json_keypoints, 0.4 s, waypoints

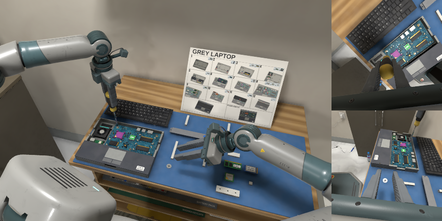R 467 -183 940, 15 78 -61, 98 -19 -1, 32. L 650 102 1002, 0 0 -100, -68 -74 0, 29. Base. Camera -56 -180 1696, 69 6 -72, 8 -100 0
{"right": {"points": [449.7, -276.3, 1013.1, 441.8, -178.1, 939.9, 492.8, -188.1, 939.5]}, "left": {"points": [650.5, 102.6, 1122.0, 633.7, 84.5, 1002.1, 666.6, 120.3, 1001.9]}, "base": [0.0, 0.0, 0.000]}

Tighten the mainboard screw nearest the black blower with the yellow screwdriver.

{"right": {"points": [449.7, -276.5, 1013.3, 441.9, -178.2, 940.1, 492.8, -188.2, 939.6]}, "left": {"points": [649.3, 100.5, 1122.6, 654.9, 81.5, 1002.6, 643.2, 119.4, 1002.6]}, "base": [0.0, 0.1, 0.000]}
